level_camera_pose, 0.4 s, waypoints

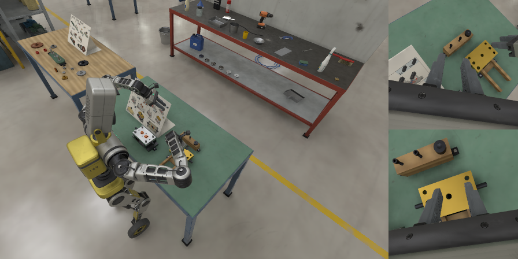R 13 1099 766, 38 87 32, 65 0 -76, 38. L -142 934 965, 71 70 -6, -8 0 -100, 28. Base. Camera 2108, 5 77 64, 100 -7 0
R503775442538587532565500424038 L464733491571570494492500400028 B500500500

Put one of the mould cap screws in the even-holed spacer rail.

R503775441538587532565500424039 L464733491570571494491500400028 B506500561
